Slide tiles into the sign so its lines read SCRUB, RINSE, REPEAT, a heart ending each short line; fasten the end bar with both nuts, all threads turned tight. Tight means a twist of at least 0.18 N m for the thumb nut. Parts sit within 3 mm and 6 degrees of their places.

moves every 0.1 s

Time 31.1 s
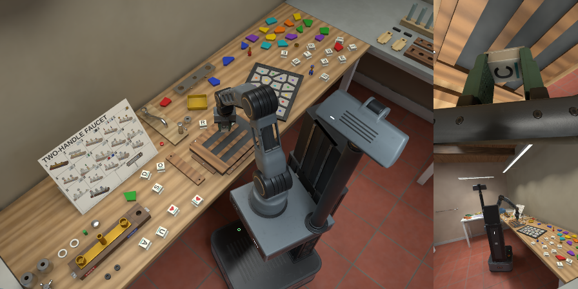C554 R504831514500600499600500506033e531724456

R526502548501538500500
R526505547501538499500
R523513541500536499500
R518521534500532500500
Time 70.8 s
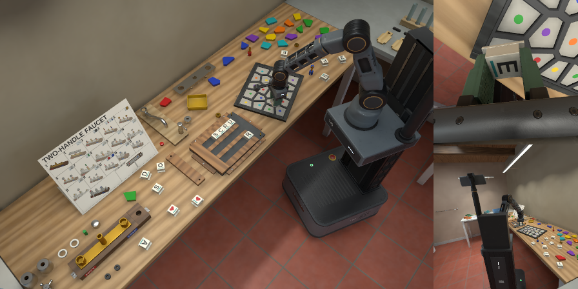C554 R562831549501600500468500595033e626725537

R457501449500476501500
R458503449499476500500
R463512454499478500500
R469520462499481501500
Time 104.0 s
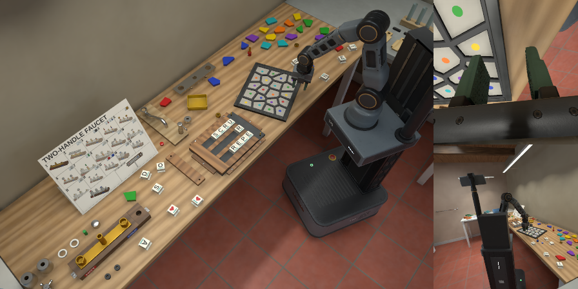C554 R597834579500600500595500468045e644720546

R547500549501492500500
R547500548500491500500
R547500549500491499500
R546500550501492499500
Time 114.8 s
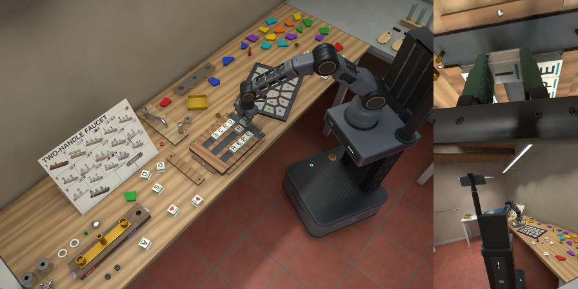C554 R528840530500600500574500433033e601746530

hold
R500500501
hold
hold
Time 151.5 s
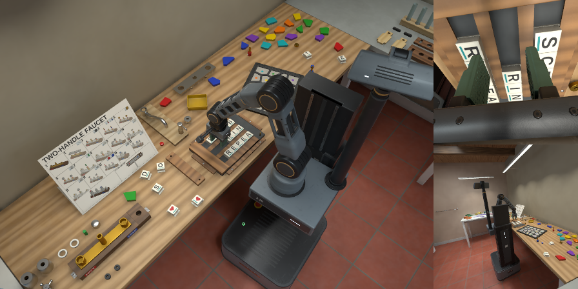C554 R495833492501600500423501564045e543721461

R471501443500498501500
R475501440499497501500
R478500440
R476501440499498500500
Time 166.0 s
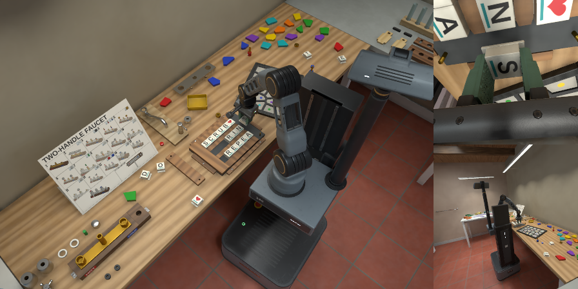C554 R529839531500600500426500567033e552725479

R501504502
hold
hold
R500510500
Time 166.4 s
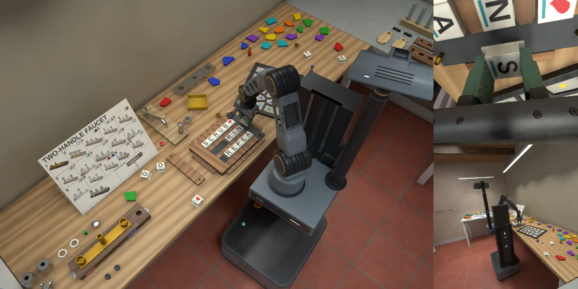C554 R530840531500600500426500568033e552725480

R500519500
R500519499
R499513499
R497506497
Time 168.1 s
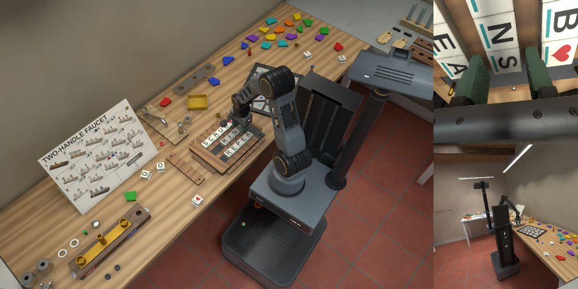C554 R522844523500600500427500568045e548726479

R501467531500503500500
R501475545500503500500
R502488551500503500500
R502498542500503500500
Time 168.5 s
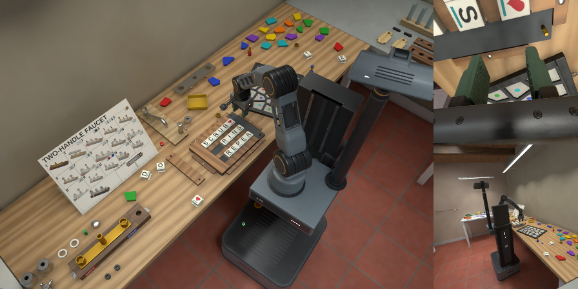C554 R523834537500600500429500571045e550727482

R501500528
R500500512
hold
hold
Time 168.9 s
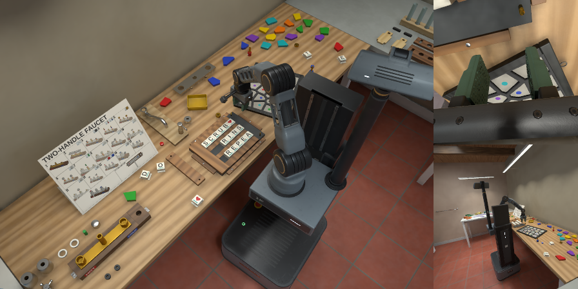C554 R523834547500600500431500572045e549730487

R500500500
hold
B496500498
B489500495
B480500491
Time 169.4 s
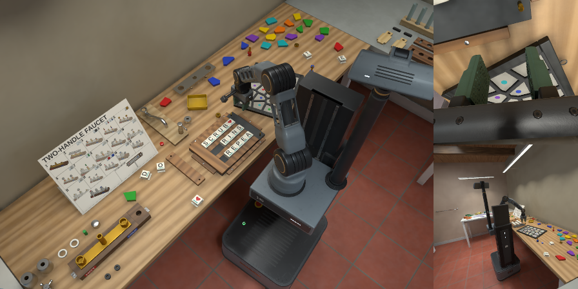C554 R525834549500600500431500573045e551730488

B472500486
B465501482
B458501479
B451501478
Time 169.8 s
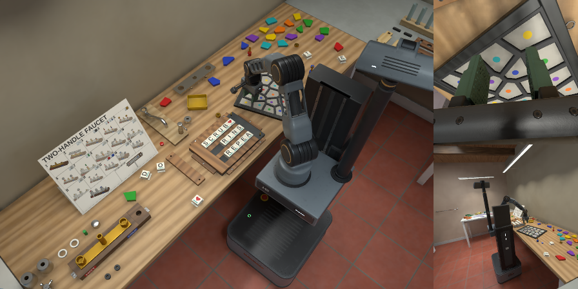C554 R538834563500600500435500576045e561730501

B445501477
B440502472
B436502470
B432502470
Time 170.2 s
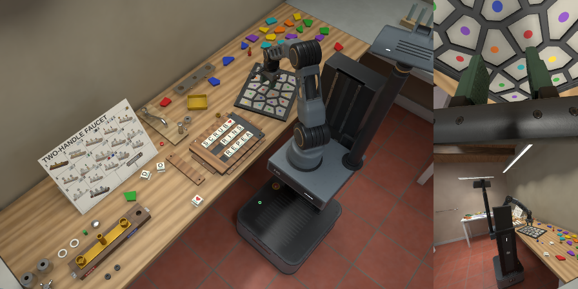C554 R563834585500600500441500581045e580730521

B429502469
R501500500500501500500 B427502467
B427502466
B428502467
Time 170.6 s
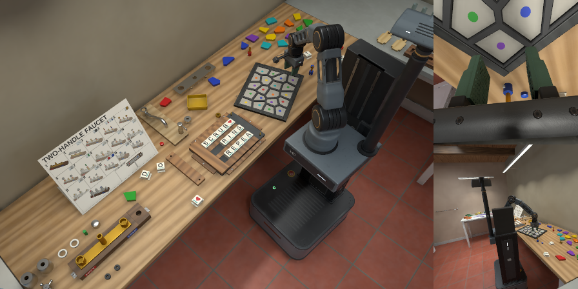C554 R590834606500600500449500586045e605729544

B428502466
B429502468
B433502470
B437502472
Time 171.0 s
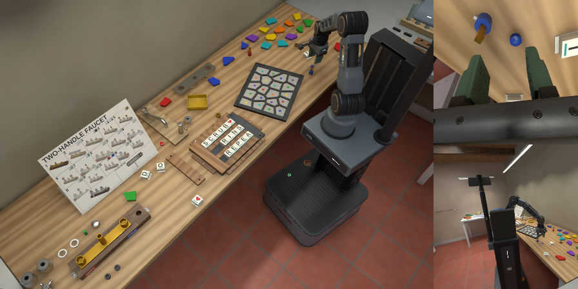C554 R628834630500600500458500591045e633729564

B442502474
B447502476
B454501480
B460501483
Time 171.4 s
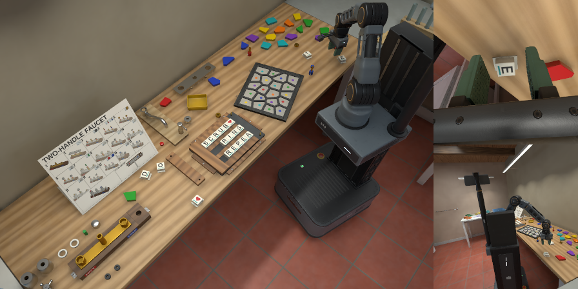C554 R652834642500600500465500594045e655729577

R499500500 B467501486
B475501488
B483501494
B491500497
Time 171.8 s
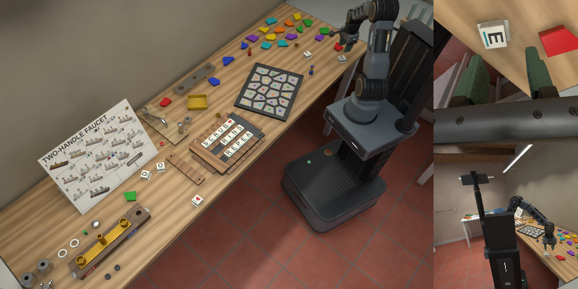C554 R668834649500600500469500595045e666730583

hold
hold
hold
hold
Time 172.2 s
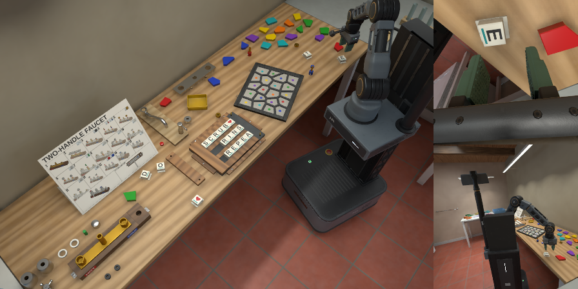C554 R668834650500600500468500595045e666730584

R500509491500502500500 B500500500
R500519484500505500500
R500524487
R500523495
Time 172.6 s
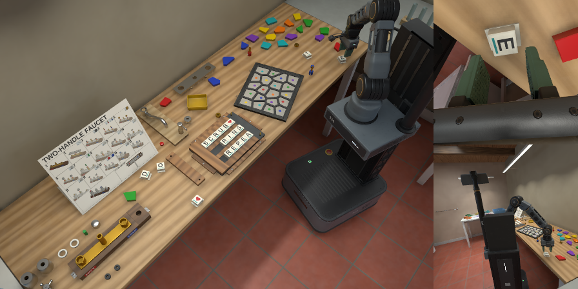C554 R668839645500600500473500596045e666730585

R500523499
R500522500500500500493
R500515500
R500508500
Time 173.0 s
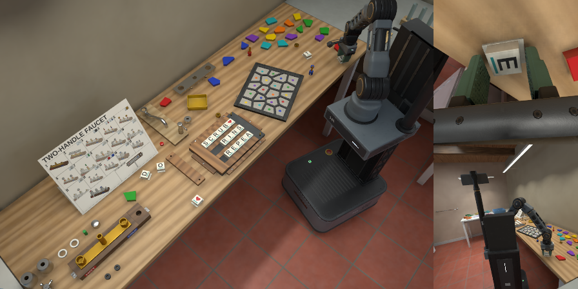C554 R668849645500600500473500596045e666734590

R500503500
hold
hold
R500500500500500500484
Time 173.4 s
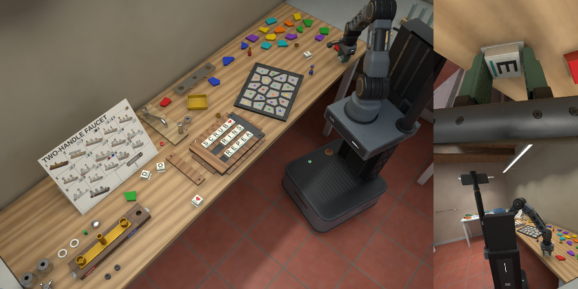C554 R668850645500600500473500596038e666734590

hold
hold
hold
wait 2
R500492500
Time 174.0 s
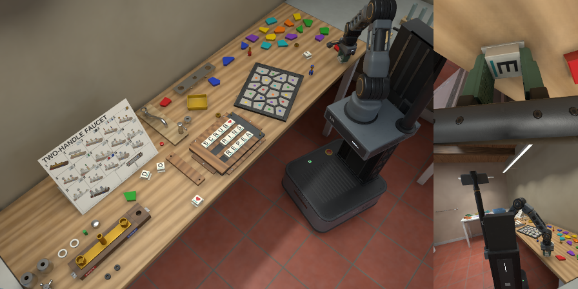C554 R668850645500600500473500596033e666734590

R499483499
R492470493500498500500
R482462487500497500500
R468464477500496500500
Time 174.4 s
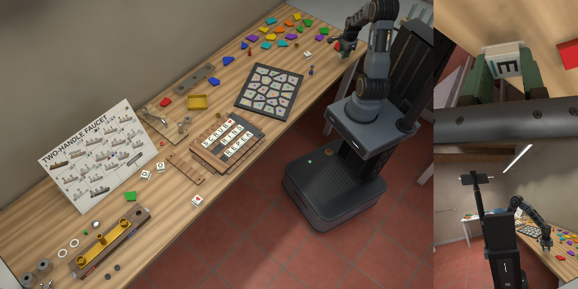C554 R666840644500600500471500596033e665728582

R457475469500495500500
R450487464499494500500
R448495463499495500500
R448500462499495501500
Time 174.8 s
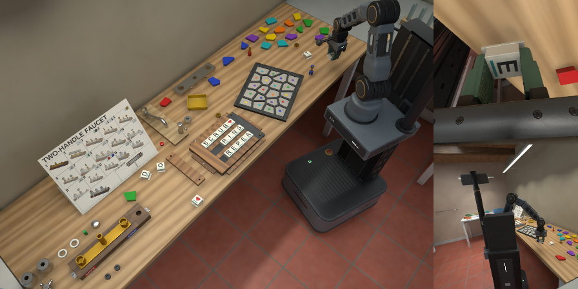C554 R648831631501600500464500593033e658722569

R447501462500495501500
R447501462500495501500
R447500463499494501500
R448501462499494501500
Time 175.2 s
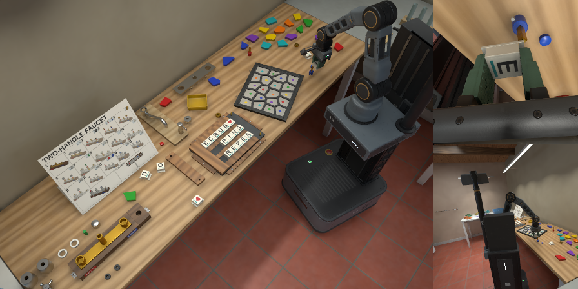C554 R622831613500600500456500590033e652720561

R449501461499495501500
R451500457500495500500
R454500453500495500500
R458500450499495501500
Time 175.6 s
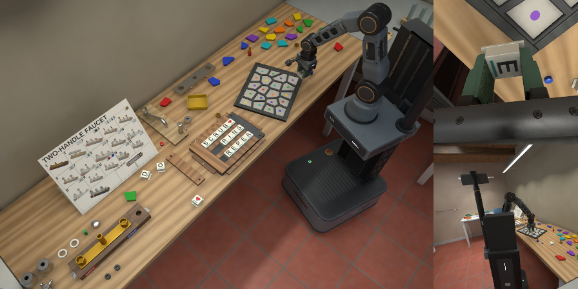C554 R604831598501600501450500587033e646720556

R461501448499495501500
R461501448499494501500
R459501449499494500500
R456500451499495500500
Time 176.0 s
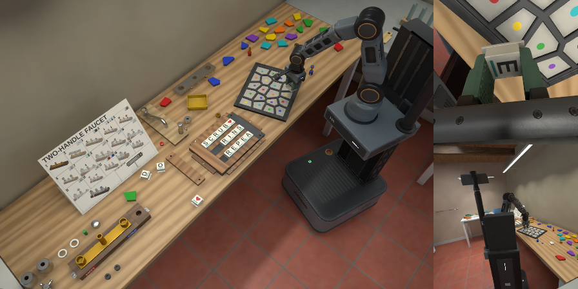C554 R587831577500600501443500582033e640721550

R453500454499495500500
R450500456499495501500
R448501458499495501500
R447501459499495500500
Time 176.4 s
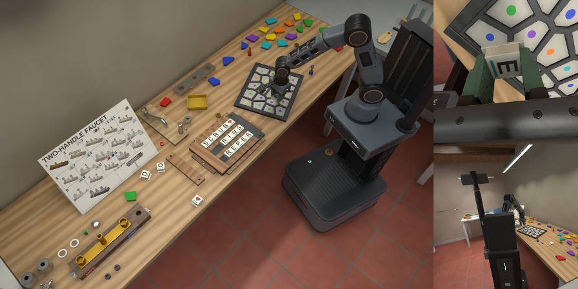C554 R567831558500600500437500578033e628725545

R447501461500494500500
R447502462500494501500
R447504462499495501500
R452512465499495500500
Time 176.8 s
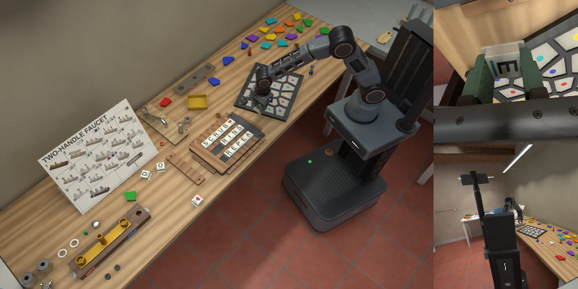C554 R542831540500600500431500572033e614735539

R460520471500495500500
R473522481500497501500
R485518490
R494510496499499501500
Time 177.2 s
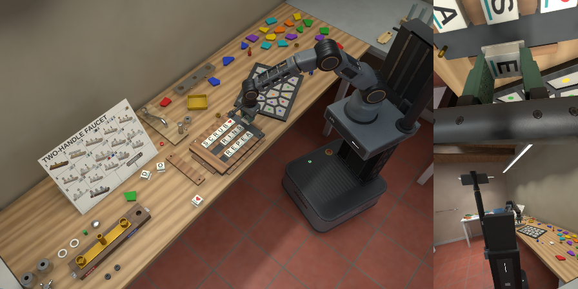C554 R530839531500600500427500569033e603746535

R498504499
hold
hold
R497511500501500500500
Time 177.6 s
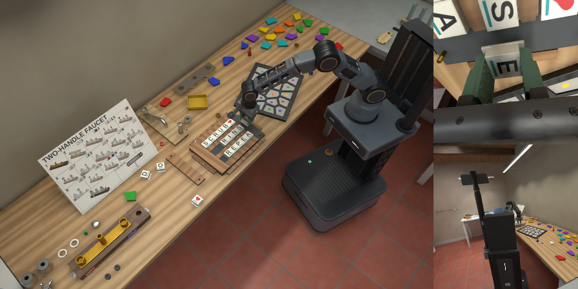C554 R530840531500600500427500568033e603746535

R496520500
R496520499
R498513499
R498506497
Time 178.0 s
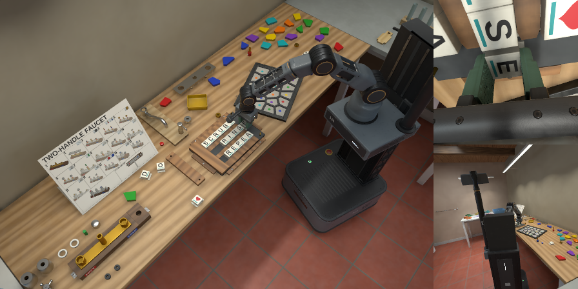C554 R528847531500600501427500568033e600751535

R495502495
R490502489
R486501484
R485501483
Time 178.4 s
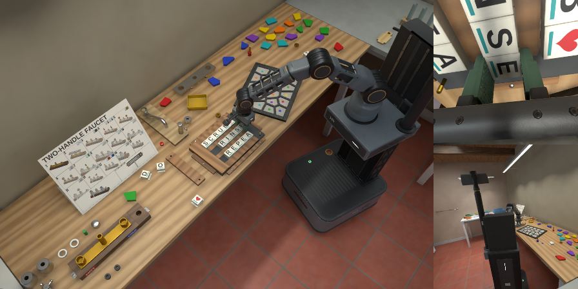C554 R524847526500600501427499568033e598754533

R487501485500500500512
R493500491
hold
hold
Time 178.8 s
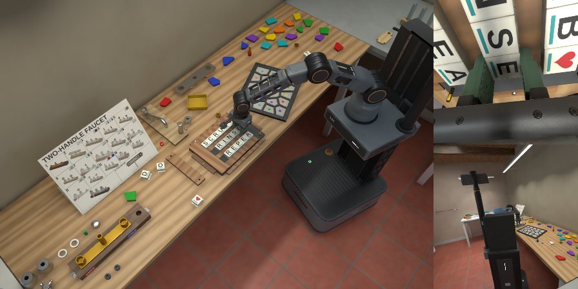C554 R521847523500600501427500568036e596758531

hold
R499500500
hold
hold
hold
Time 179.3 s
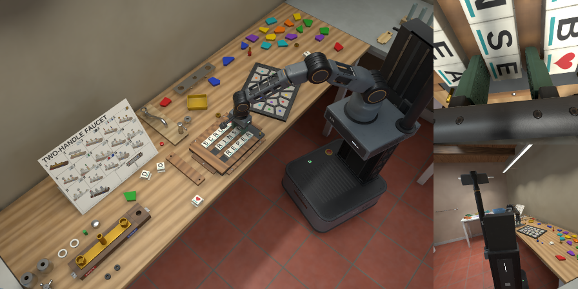C554 R521848523500600501427500568045e596758531

R500492500
R502482502
R509471512500501500500
R518467524500502499500
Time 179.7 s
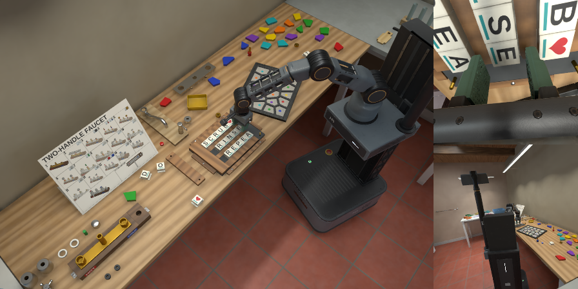C554 R522843524500600501427499568045e599753532

R529474539500503500500
R537487549500503500500
R540496555500503500500
R540499555500503499500
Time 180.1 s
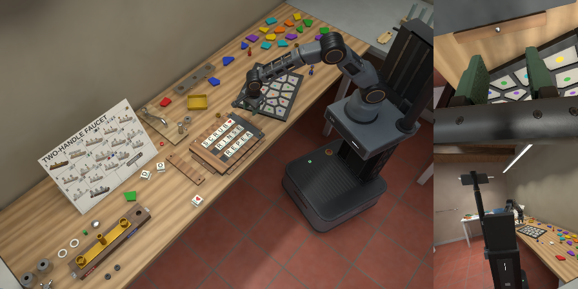C554 R535834541500600500430500571045e609739541

R541501555500503499500
R541501555501503500500
R541500555501503500500
R540500554500503500500
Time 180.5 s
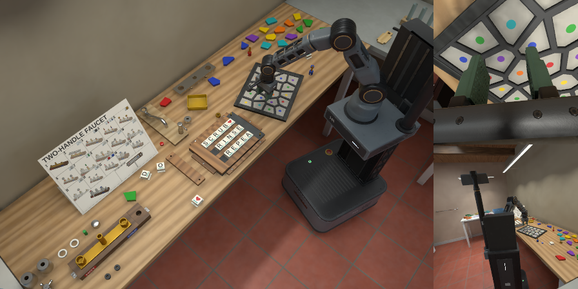C554 R552834564500600500433499574045e620731550

R540501555500503500500
R540501556501503499500
R540500555501503499500
R540500555500503499500
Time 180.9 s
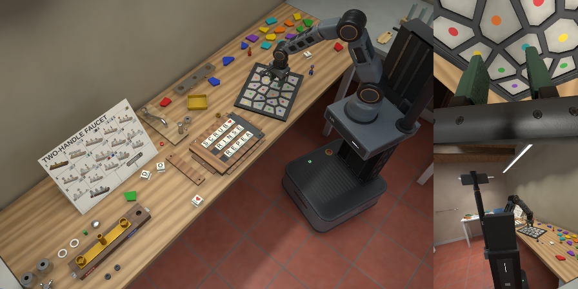C554 R572834589500600500437500577045e628728559

R540500555500503500500
R540500556501503500500
R540500556501503500500
R540500556501503499500
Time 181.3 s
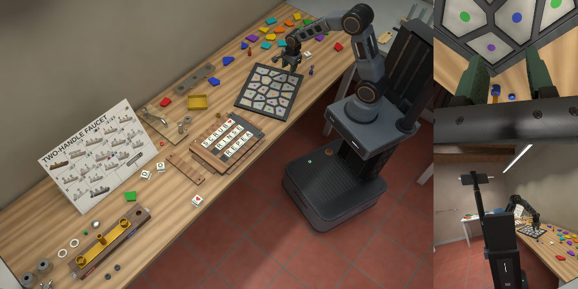C554 R589833612500600500440500580045e635727567

R540500556501503499500
R540501556501503500500
R540501556500503500500
R539500555500503500500
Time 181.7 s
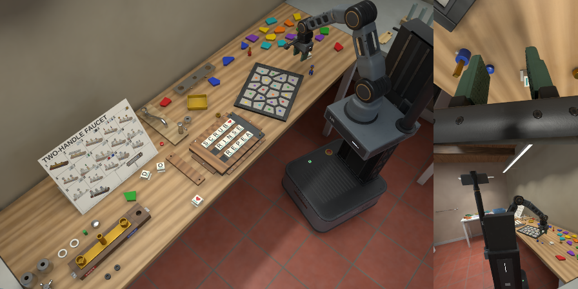C554 R605834632499600500444500583045e641730578

R537502552501503499500
R533505547501502499500
R523509533500502500500
R512511519
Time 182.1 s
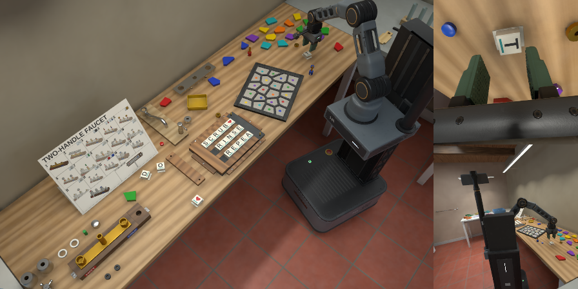C554 R621835653500600499447500585045e646736588

R505508508
R501503503501500499500
hold
hold
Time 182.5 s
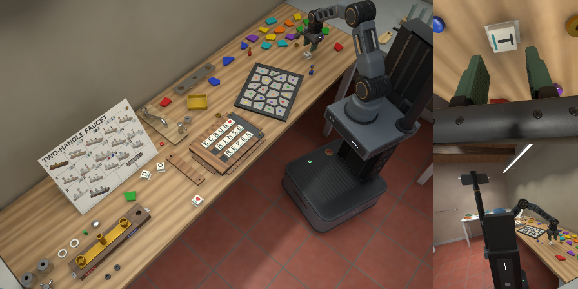C554 R622837655500600500447500585045e646738590

R499512499
R499524498
R499528498500501500500
R499523499500501500493
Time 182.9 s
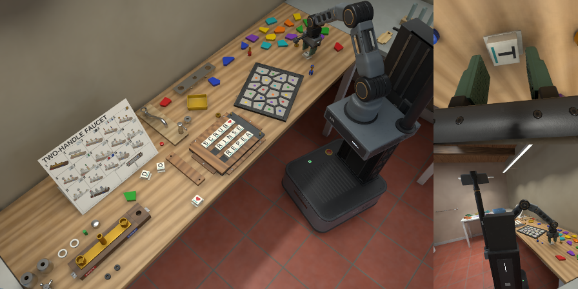C554 R622845655500600500448500585045e644741593

R500515499
R500508500
R500503500
hold
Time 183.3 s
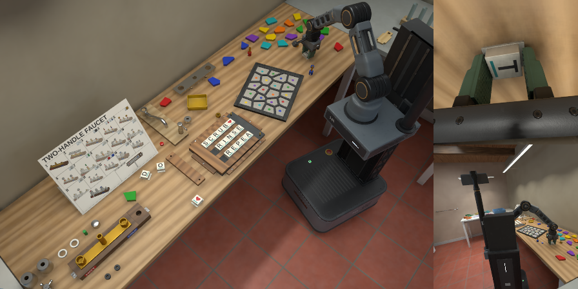C554 R622850655500600500448500585038e644743595

R500500500500500500484
hold
hold
hold
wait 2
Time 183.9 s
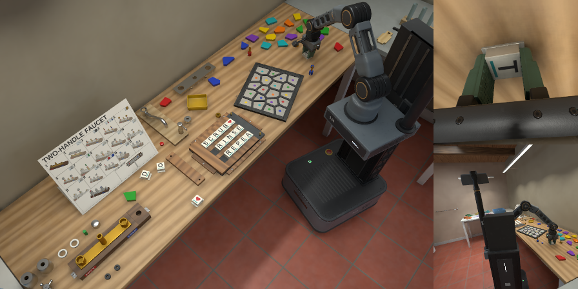C554 R622850655500600500448500585033e644743595

R500492500
R500482498
R499468488500504500500
R497460474500509500500
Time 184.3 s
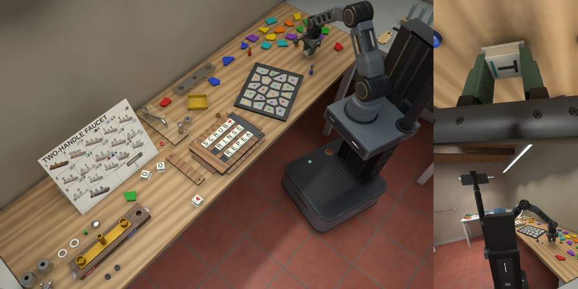C554 R621843653500600500450500587033e645739591

R496464456500513500500
R495475442500515500500
R495488438499515500500
R495496441499513500500
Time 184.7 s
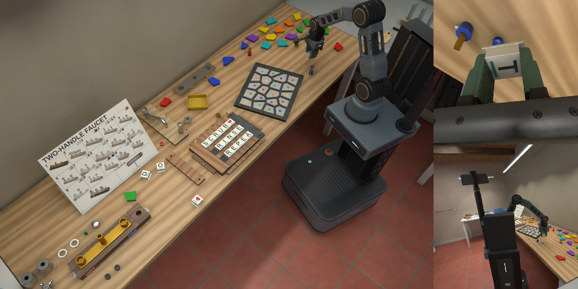C554 R619831635500600501466499594033e648725573

R497501456499509500500
R498501472499506500500
R499501487
hold
